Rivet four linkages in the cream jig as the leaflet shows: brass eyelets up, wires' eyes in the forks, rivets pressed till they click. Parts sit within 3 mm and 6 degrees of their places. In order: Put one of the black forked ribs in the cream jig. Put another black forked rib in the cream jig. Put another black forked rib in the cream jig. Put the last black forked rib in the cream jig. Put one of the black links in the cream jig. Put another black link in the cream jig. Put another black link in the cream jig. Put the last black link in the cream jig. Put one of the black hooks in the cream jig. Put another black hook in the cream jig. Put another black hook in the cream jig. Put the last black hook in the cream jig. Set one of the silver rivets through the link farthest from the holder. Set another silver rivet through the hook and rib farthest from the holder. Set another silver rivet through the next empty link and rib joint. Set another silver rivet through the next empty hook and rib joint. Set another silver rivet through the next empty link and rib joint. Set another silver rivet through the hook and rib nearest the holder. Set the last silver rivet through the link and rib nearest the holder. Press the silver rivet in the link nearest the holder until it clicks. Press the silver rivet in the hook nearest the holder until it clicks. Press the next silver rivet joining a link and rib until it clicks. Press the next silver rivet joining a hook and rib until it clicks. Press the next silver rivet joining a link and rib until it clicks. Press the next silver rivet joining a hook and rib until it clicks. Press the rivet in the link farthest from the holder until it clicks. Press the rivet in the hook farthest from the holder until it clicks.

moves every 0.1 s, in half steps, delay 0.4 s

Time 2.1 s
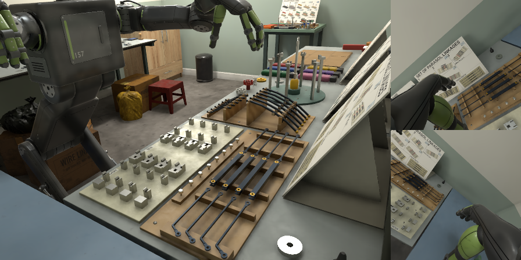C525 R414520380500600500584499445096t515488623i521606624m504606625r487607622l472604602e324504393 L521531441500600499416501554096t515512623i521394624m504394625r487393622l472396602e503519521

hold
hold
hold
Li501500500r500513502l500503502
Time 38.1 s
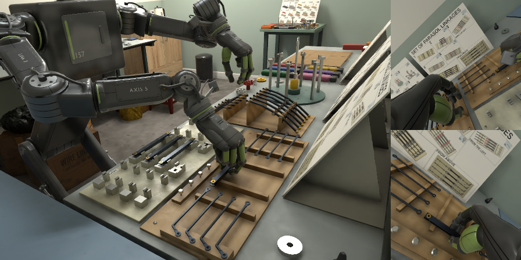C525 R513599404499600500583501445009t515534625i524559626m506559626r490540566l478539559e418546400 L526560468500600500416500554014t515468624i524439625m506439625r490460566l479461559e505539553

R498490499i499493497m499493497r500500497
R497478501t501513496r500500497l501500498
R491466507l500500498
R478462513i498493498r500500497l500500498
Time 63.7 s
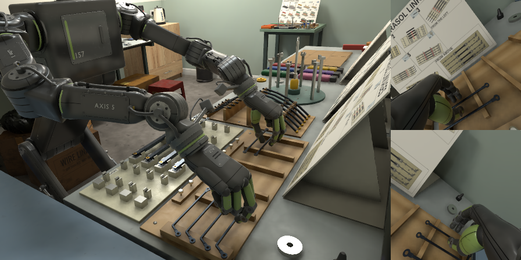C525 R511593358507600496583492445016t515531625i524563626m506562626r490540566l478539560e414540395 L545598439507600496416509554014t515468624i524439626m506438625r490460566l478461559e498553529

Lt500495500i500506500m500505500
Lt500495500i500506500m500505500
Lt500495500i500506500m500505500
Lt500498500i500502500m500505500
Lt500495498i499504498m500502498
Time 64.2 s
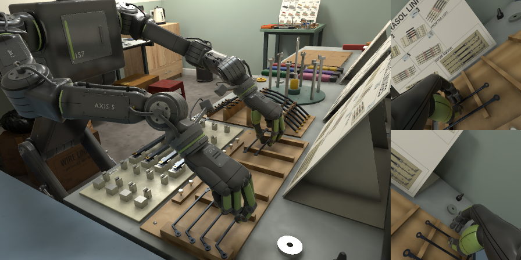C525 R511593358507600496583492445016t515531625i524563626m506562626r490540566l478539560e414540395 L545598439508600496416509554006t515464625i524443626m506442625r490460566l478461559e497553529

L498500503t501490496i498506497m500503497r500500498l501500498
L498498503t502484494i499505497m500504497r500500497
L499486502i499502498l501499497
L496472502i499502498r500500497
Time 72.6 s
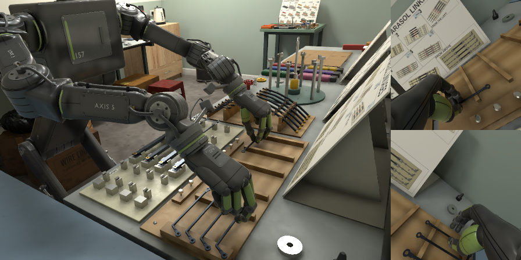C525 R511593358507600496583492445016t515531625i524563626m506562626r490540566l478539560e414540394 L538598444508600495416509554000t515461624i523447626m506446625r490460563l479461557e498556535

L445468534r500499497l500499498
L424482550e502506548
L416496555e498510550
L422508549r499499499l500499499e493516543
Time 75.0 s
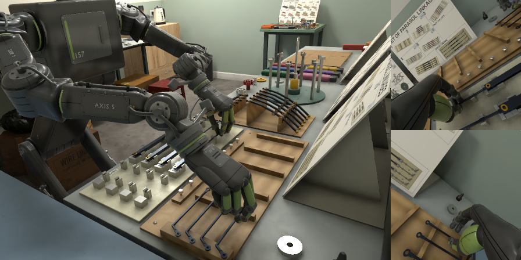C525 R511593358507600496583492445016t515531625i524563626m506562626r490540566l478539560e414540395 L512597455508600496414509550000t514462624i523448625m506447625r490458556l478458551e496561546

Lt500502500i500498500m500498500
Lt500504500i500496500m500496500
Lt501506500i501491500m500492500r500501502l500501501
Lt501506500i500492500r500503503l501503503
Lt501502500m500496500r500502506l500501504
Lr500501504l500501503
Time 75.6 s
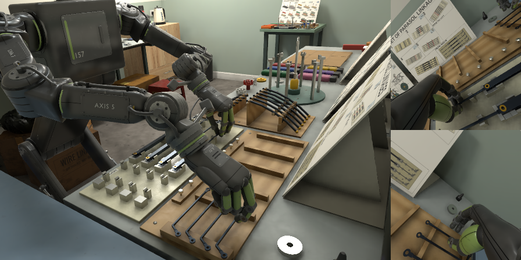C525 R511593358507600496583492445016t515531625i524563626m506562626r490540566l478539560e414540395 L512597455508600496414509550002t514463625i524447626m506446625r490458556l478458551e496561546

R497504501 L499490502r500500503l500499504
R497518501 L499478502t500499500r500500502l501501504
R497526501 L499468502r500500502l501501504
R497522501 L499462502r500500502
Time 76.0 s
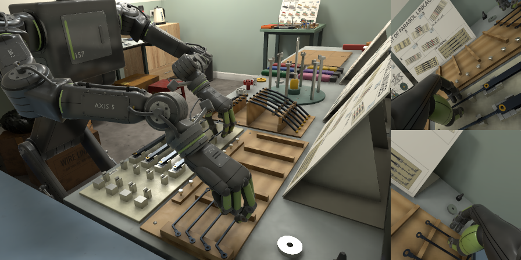C525 R511593358507600496583492445016t515531625i524563626m506562626r490540566l478539560e414540395 L512598455508600496414509550015t515469624i524439625m506439625r490460559l478460553e496561546

R497512501 L499462502r500500502e511480493
L499466502r500500502
R498498503 L499476502
L497488501
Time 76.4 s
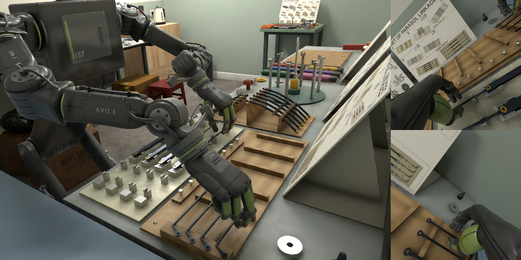C525 R511597358507600496583492445016t515531625i524563626m506562626r490540566l478539560e414542396 L512594455508600496414509550014t515468624i524438626m506439625r490460563l479461558e496560545

hold
hold
hold
hold
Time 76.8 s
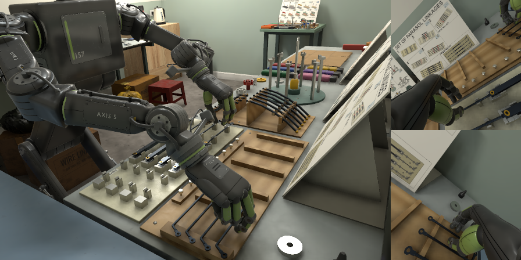C525 R511599358507600496583492445016t515531625i524563626m506562626r490540566l478539560e415543396 L512587455508600496414509550014t515468624i524438626m506439625r490460565l479461559e498557544

hold
R497496501
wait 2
R497498501
hold
Rt500506500i500494500m500494500
hold
Rt500506500i500494500m500494500
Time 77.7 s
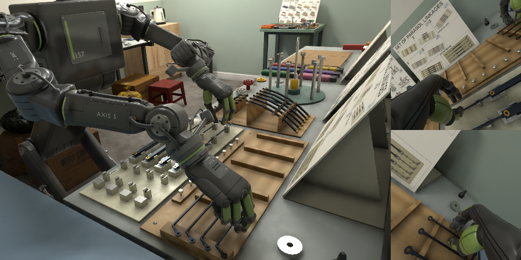C525 R510599357507600496583492445016t515531625i524563626m506562626r490540566l478539560e415542396 L512587455508600496414509550014t515468624i524438626m506439625r490460566l479461559e498557544

Rt500505500i500494500m500494500
Rt500505500i500494500m500494500
Rt500505500i499494500
Rt500505498i499498499m500498498
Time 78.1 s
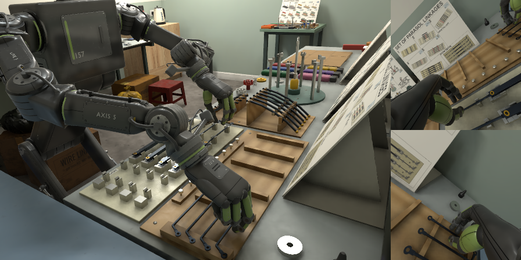C525 R510599357507600496583492445007t515536625i524558626m506557626r490540566l478539560e415543396 L512587455508600496414509550014t515468624i524438626m506439625r490460566l479461559e498557544

Rt501510496i498496498m500497497r500500498l501501498
Rt502515494i498494497m500494496r500500497
Rt502514495l501501497
R499494502i499493497m499493497r500500497
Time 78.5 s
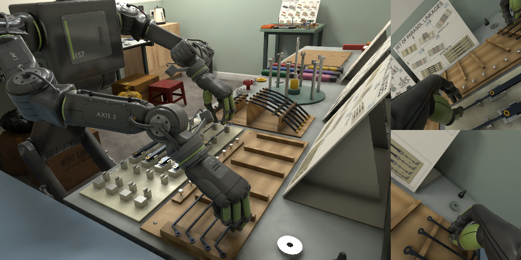C525 R510599357507600496583492445001t515538626i524554627m506553627r490540566l478539560e415543396 L512587455508600496414509550014t515468624i524438626m506439625r490460566l479461559e498557544

R498484503r500500497l500500498
R495470504r500500497l500500498
R485462510
R472460520r500500497l500501498e460486469
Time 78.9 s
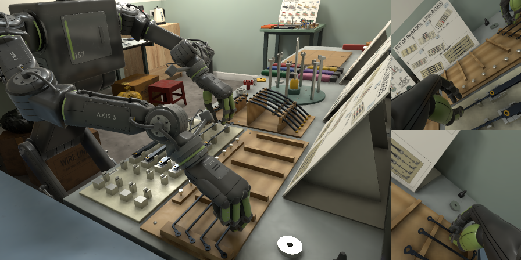C525 R510599357507600496583492445000t515539624i524554626m507554625r490540564l479540557e415543396 L512587455508600496414509550014t515468624i524438626m506439625r490460566l479461559e498557544

R448470537e436492459
R427480552e418502458
R416490559500500500500r500501498l500501498e412506464
R411496563e415506470
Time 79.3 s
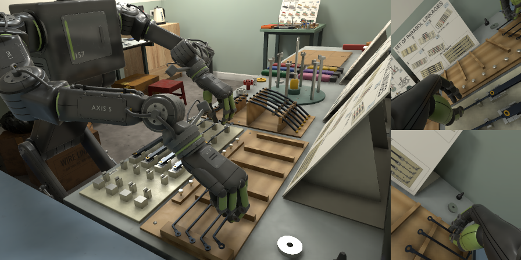C525 R509593359507600496583492445000t515539624i524553625m506554626r490540561l479540555e412541394 L512587455508600496414509550014t515468624i524438626m506439625r490460566l479461559e498557544

R410500565e420504478
R412500566r500501499l500500499e426502484
R413500564e428498488
R411502563
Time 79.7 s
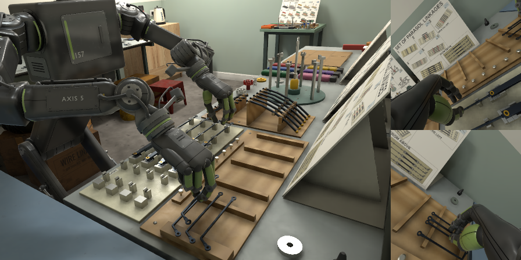C525 R493589369508600495583491445000t515539624i524553625m506554626r490541558l478541553e395541385 L512587455508600496414509550014t515468624i524438626m506439625r490460566l479461559e498557544

R410500565r499501499
R412500566
R413500564
R411500563
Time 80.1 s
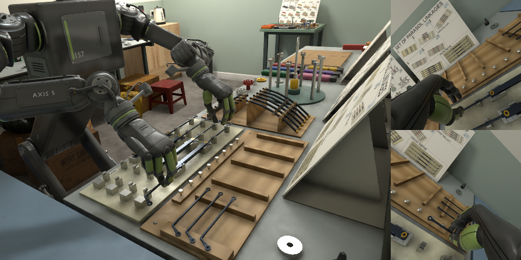C525 R475590383508600495583491445000t515539624i524553625m506554626r490542557l478541551e378541380 L512587455508600496414509550014t515468624i524438626m506439625r490460566l479461559e498557544

R415504561e450488503
R425510555
R448516541
R469520525
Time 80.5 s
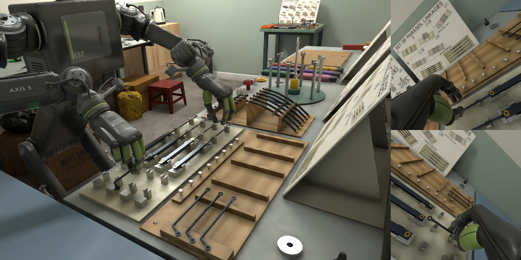C525 R455590397507600495583491445000t515539624i524553625m506554626r490542556l478542551e363540380 L512587455508600496414509550014t515468624i524438626m506439625r490460566l479461559e498557544

R486514512
hold
hold
hold
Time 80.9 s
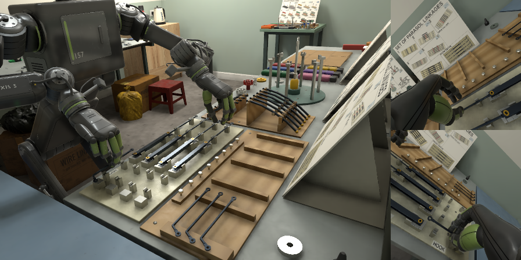C525 R441593407507600495583491445000t515539624i524553625m506554626r490542556l478541551e354539381 L512587455508600496414509550014t515468624i524438626m506439625r490460566l479461559e498557544

hold
hold
hold
R502500501
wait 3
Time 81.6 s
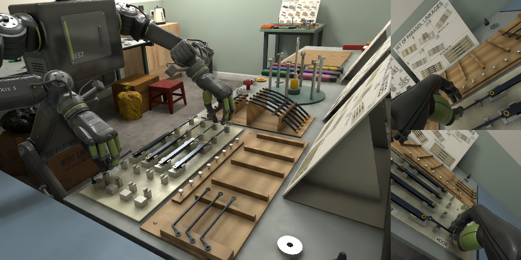C525 R440594408507600495583492446000t515539624i524553625m506554626r490542556l478541551e353540381 L512587455508600496414509550014t515468624i524438626m506439625r490460566l479461559e498557544

R497506501
R497514501
R498518499
R501514503
R504508509500502500500
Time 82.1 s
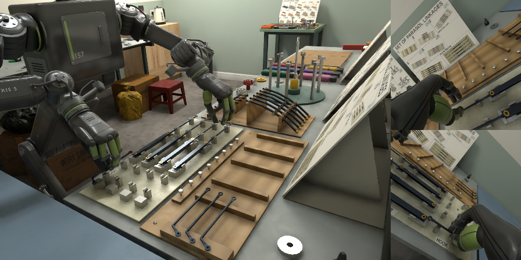C525 R441595407507600495583492446000t515539624i524553625m506554626r490542556l478541551e353540381 L512587455508600496414509550014t515468624i524438626m506439625r490460566l479461559e498557544

R507500516
R509500517
R509500517
R506500510
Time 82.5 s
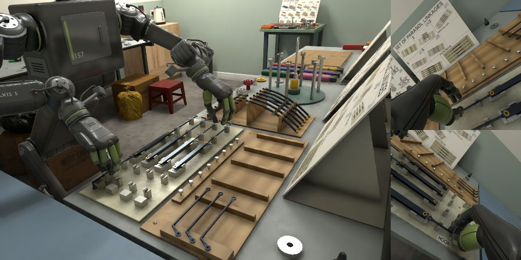C525 R440598407507600495583492446000t515539624i524553625m506554626r490542556l478542551e353541382 L512587455508600496414509550014t515468624i524438626m506439625r490460566l479461559e498557544

hold
hold
hold
Rt501507498i499497499m500496498
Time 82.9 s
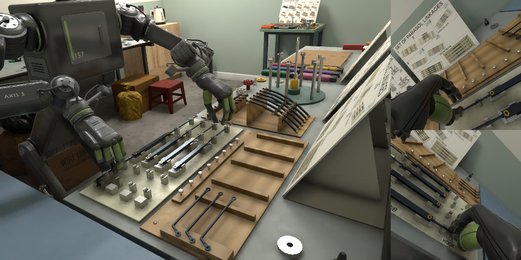C525 R442598410506600495583492445000t515539624i524553625m506554626r490542556l478542551e356544382 L512587455508600496414509550014t515468624i524438626m506439625r490460566l479461559e498557544

Rt499500500i500499500m500499500
Rt500498500i500502500m500502500
Rt500496500i500504500m500504500
Rt501494499i500508499m500508499r500499502l500500501
Rt500494500i500507500r501497503l500499504
Rt500497500m500504500r500499506l500499503
Ri499501500r500499504l501498505
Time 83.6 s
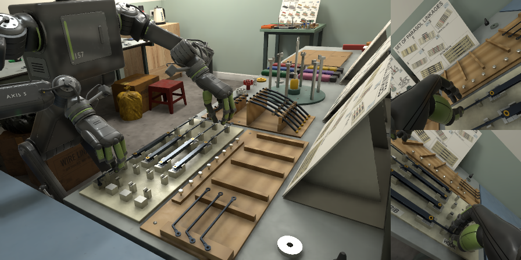C525 R443598410506600495583492445001t514537625i525554626m506554626r490542556l478542551e357544382 L512587455508600496414509550014t515468624i524438626m506439625r490460566l479461559e498557544

R499490502r500500503l501500503
R499478502r500500502
R507468497r500500502l500500502
R520464486r500500502
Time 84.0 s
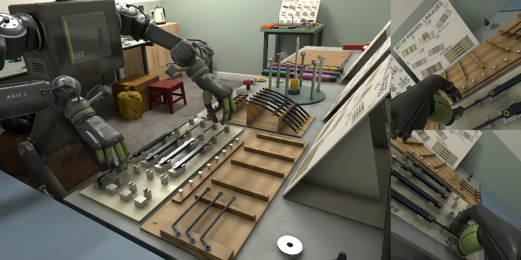C525 R443599410506600495583492445015t515532624i524562625m506562625r490540559l478541554e357544382 L512587455508600496414509550014t515468624i524438626m506439625r490460566l479461559e498557544

R541468471r500500502
R564478452r500500502l501500501e535488493
R581488439
R586494435
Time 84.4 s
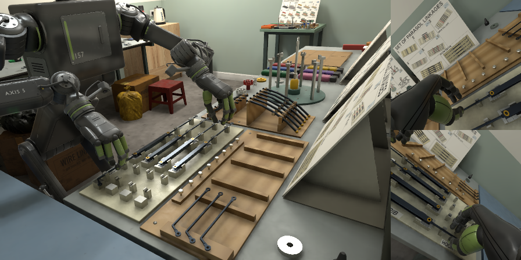C525 R443595410506600495583492445014t515532624i523561625m506562625r490540563l478540557e357543381 L512587455508600496414509550014t515468624i524438626m506439625r490460566l479461559e498557544

R586496435l500499501
R586496435
R587496433e562500505
R587498433e566496507
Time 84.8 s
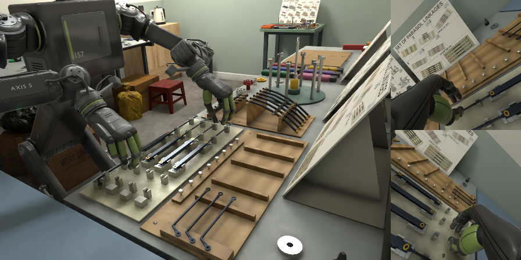C525 R456590400506600495583492445014t515532624i523561625m506562625r490540565l479540559e364541380 L512587455508600496414509550014t515468624i524438626m506439625r490460566l479461559e498557544

R587498433
R586498435
R585500436
R580502440
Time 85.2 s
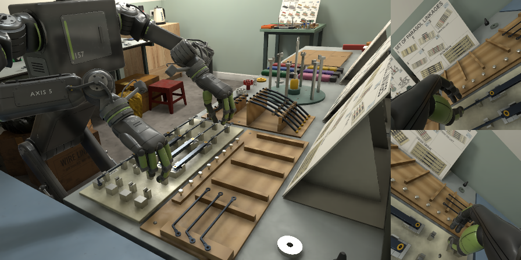C525 R475590385506600496583493445014t515532624i523561625m506562625r490540566l479539560e377542381 L512587455508600496414509550014t515468624i524438626m506439625r490460566l479461559e498557544

R564508452
R543514467
R520516482
R506508494
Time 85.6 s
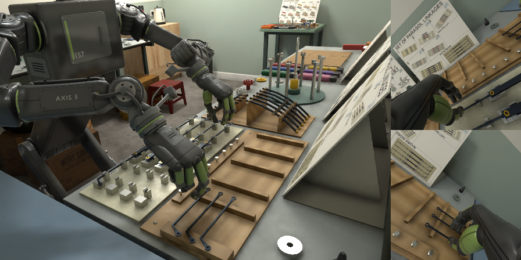C525 R494590370506600496583493445014t515532624i523561625m506562625r490540566l479539560e393541384 L512587455508600496414509550014t515468624i524438626m506439625r490460566l479461559e498557544

hold
L499498502
hold
R498506503
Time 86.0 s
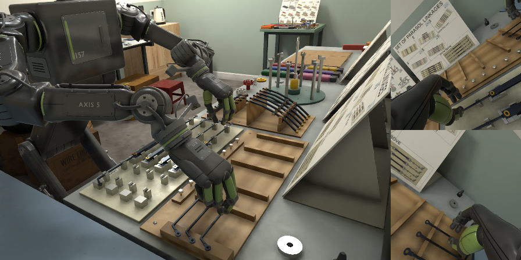C525 R504593362507600496583492445014t515532624i523561625m506562625r490540566l479539560e405541389 L512587455508600496414509550014t515468624i524438626m506439625r490460566l479461559e498557544

R498520503
R499528502500498500500
R499522502
R499512502
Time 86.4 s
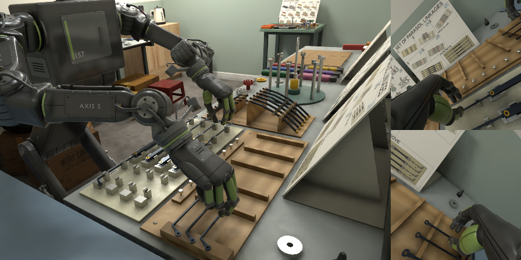C525 R504593362507600496583492445014t515532624i523561625m506562625r490540566l479539560e405542389 L512587455508600496414509550014t515468624i524438626m506439625r490460566l479461559e498557544

hold
hold
hold
hold
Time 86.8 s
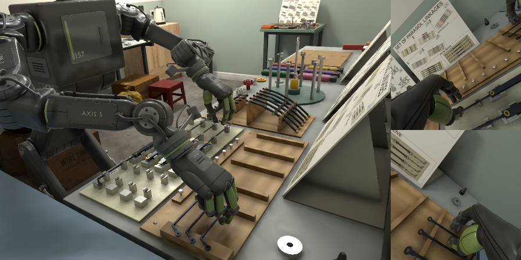C525 R504598362507600496583492445014t515532624i523561625m506562625r490540566l479539560e405544390 L512587455508600496414509550014t515468624i524438626m506439625r490460566l479461559e498557544

hold
R497496501
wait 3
Rt500505500i500496500m500495500
hold
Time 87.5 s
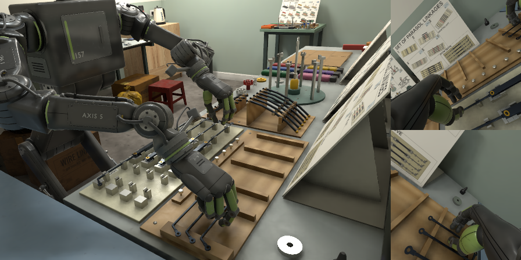C525 R504599362507600496583492445014t515532624i523561625m506562625r490540566l479539560e405544390 L512587455508600496414509550014t515468624i524438626m506439625r490460566l479461559e498557544

Rt500505500i500496500m500495500
Rt500505500i500496500m500495500
Rt500505500i500496500m500495500
Rt500505500i500496500m500495500
R498490503t500500499m500500499
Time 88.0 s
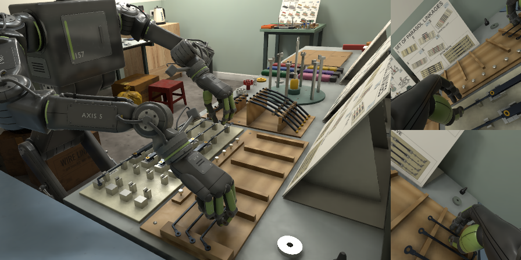C525 R504599362507600496583492445006t515536625i524558625m506557625r490540566l479539560e405544390 L512587455508600496414509550014t515468624i524438626m506439625r490460566l479461559e498557544

R498478503t501507498m500497498l500500499e500486496
R492468505t501512496i499496498m500495497r500501498l501500498e494482490
R484462511t502516495i499495498m500493497r500500497l501500497
R466464526
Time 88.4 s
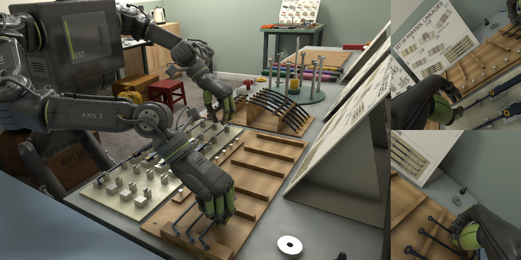C525 R504599362507600496583492445001t515538625i524555626m506554626r490540566l479539560e405544390 L512587455508600496414509550014t515468624i524438626m506439625r490460566l479461559e498557544

R445472542t501514495i498494497m499492496r500500497l501500497
R427484552i498493497r500500497
R420494557500500500500l501500498
R418498560m500493497r500500497l500500498e430498481
